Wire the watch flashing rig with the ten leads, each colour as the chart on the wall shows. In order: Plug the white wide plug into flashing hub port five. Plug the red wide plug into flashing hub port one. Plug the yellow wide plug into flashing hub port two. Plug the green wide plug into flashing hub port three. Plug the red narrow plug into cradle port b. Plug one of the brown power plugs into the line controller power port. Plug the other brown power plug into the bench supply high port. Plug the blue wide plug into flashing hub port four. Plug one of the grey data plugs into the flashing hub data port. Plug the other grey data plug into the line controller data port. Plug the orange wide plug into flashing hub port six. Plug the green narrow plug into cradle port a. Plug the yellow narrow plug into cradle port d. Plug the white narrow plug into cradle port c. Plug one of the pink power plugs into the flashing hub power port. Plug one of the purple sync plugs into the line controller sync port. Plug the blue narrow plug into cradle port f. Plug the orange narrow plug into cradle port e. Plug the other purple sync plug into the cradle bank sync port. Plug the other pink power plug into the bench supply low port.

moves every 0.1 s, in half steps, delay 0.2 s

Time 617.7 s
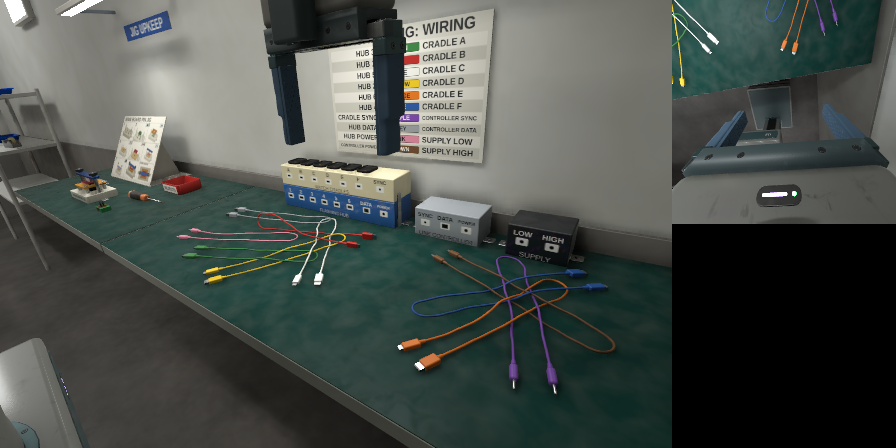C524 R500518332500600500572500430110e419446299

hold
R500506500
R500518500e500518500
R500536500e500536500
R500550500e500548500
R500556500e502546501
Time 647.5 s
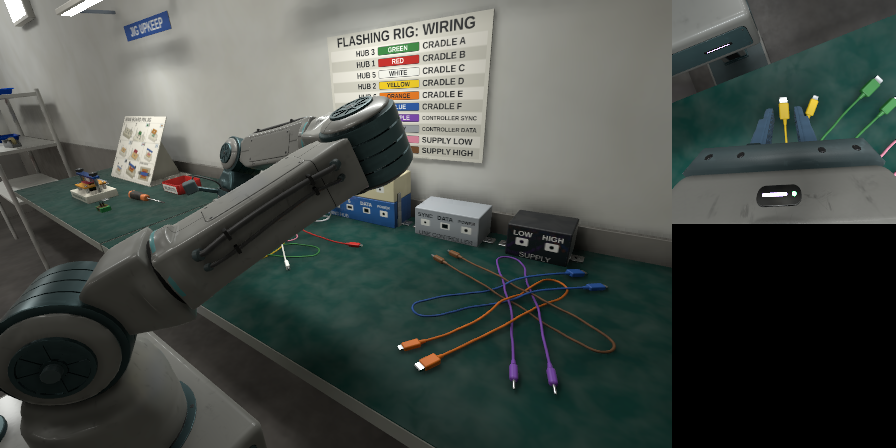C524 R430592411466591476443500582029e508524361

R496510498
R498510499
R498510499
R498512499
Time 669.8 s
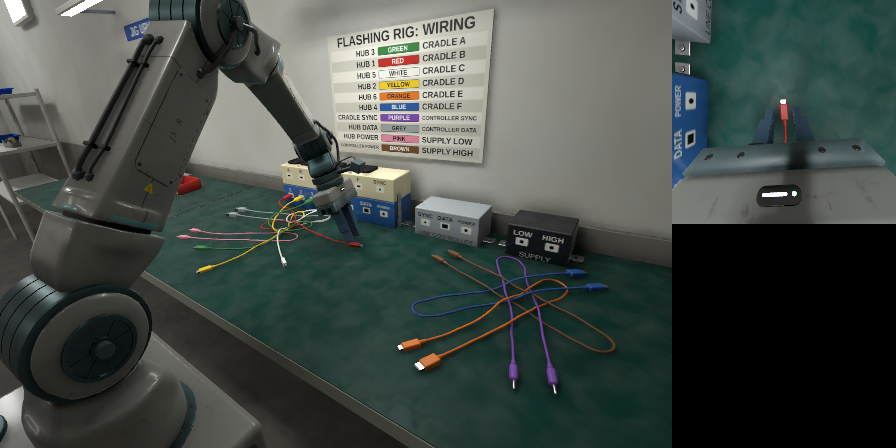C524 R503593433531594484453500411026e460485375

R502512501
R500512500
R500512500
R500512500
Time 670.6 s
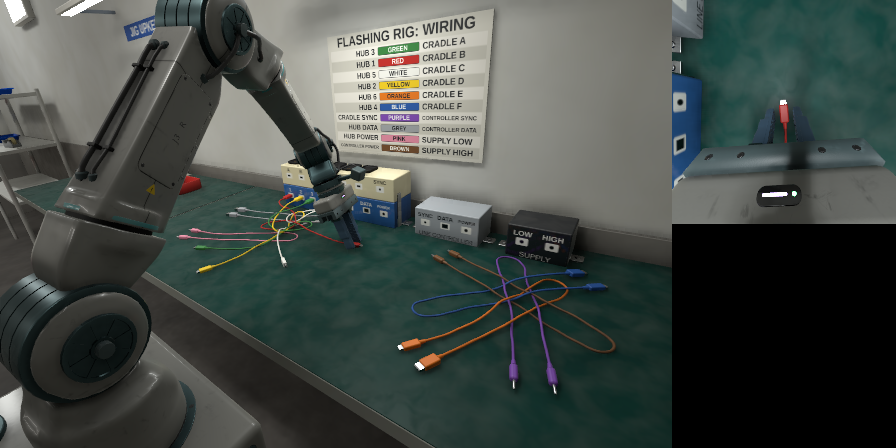C524 R503597433531594484453500412026e461487377

hold
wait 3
R500500500500500500474
hold
hold
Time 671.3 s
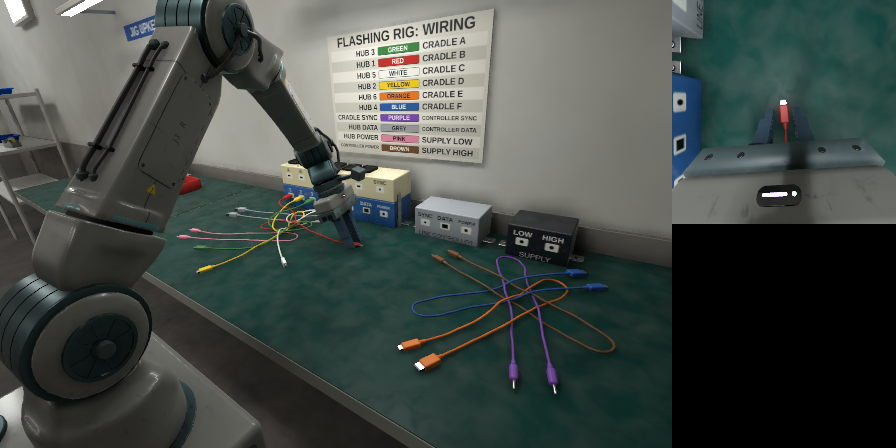C524 R503597433531594484453500412026e461487377

hold
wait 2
R499474502
R495446506500496500500
R482428518500484500500
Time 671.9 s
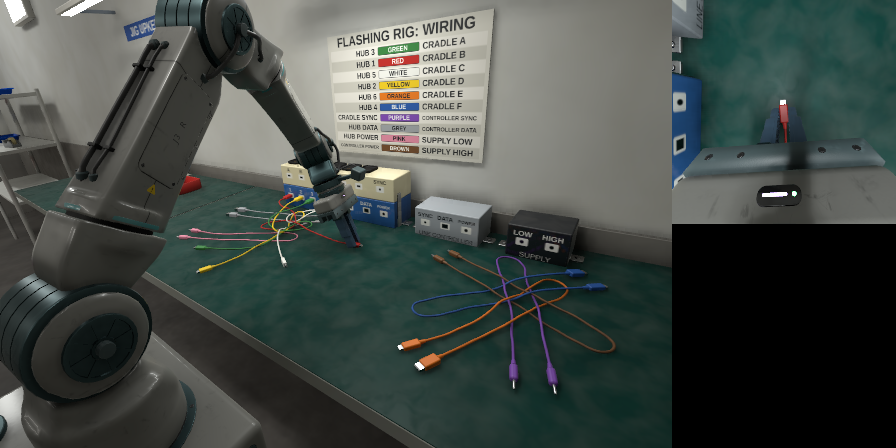C524 R503596433531594484453500412012e461487377

R468430534498468499500
R452440554498452499500
R438450568500442500500
R431464575500438500500
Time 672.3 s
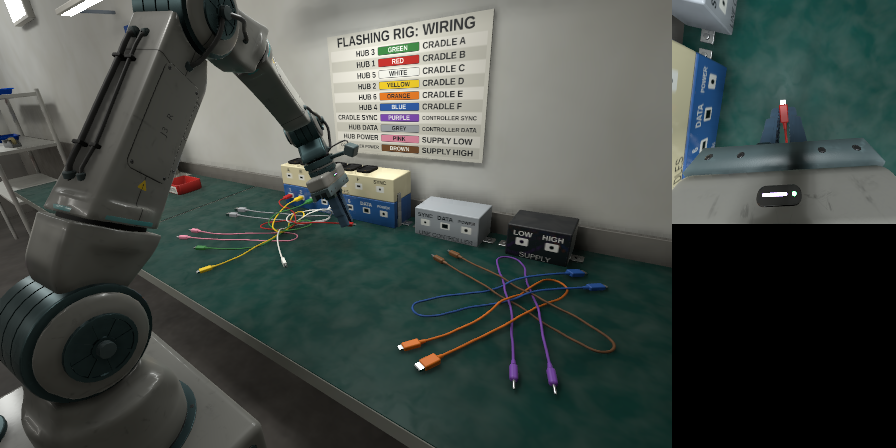C524 R499583438533594488467500406012e457482373

R427472578500436500500
R426476580500436500500e493504510
R424476579500436500500e497506512
R427478578500436500500e498510514
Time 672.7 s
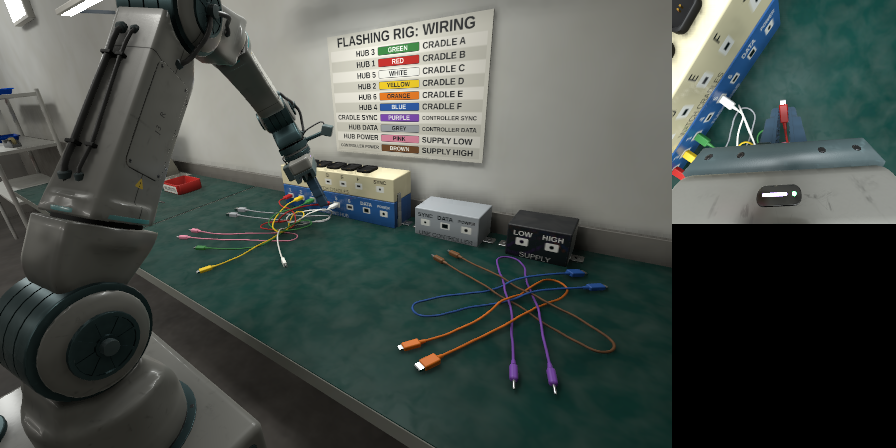C524 R485576453535594503510499401012e453480373

R424478579502436501500e498512519
R424478579503438499500e500518522
R428480581503440499500
R438488583500448500500
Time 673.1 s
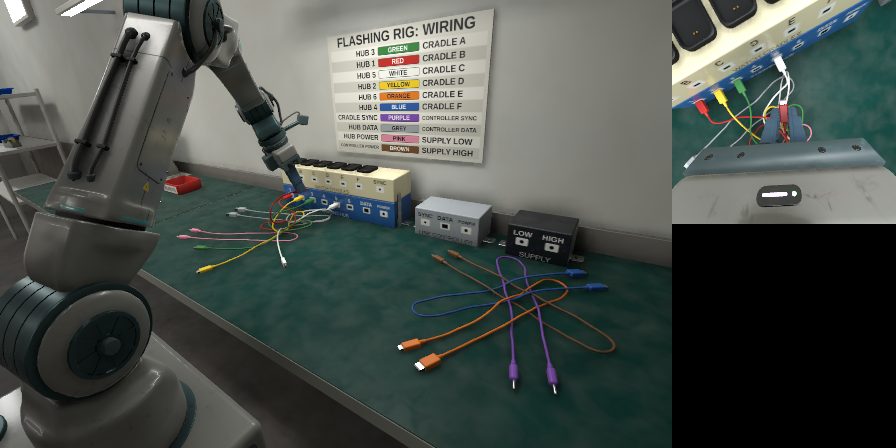C524 R470571469530594518552500415012e452482376

R453496584500460500500
R486512575502478501500
R517524561
R532522544
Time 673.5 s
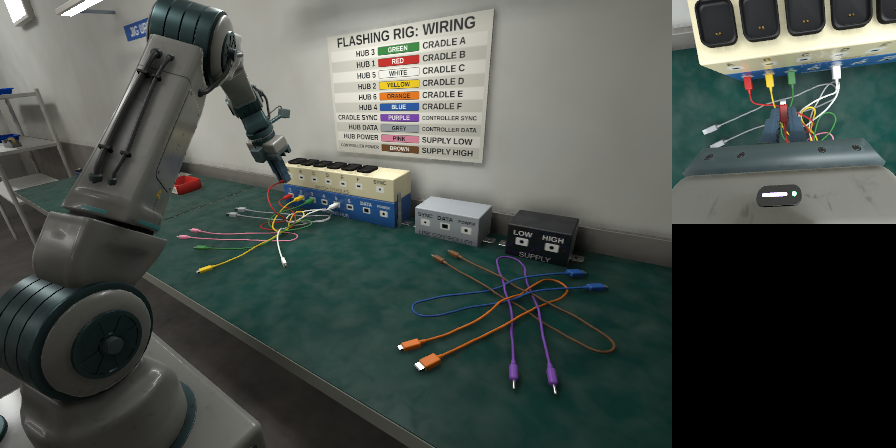C524 R459569486523594527577499436012e453489384

R526512530
R513502515
R505500507
hold
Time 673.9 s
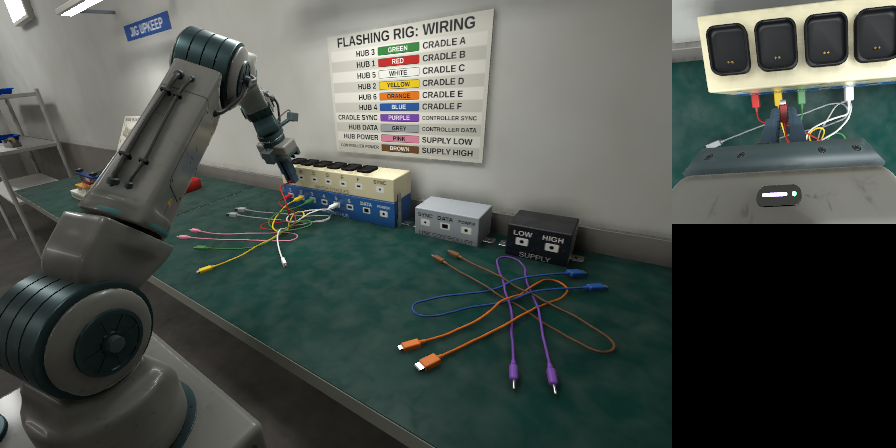C524 R463573494522593528578500437012e455498392

R502500501
hold
hold
hold
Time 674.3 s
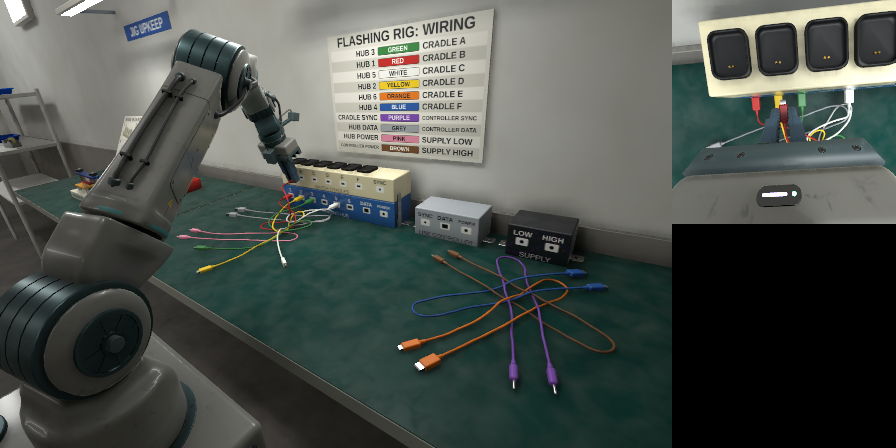C524 R464573495523593528578500437012e455499392

R503498504
R505498507
R508500511
R510500511
R510500511
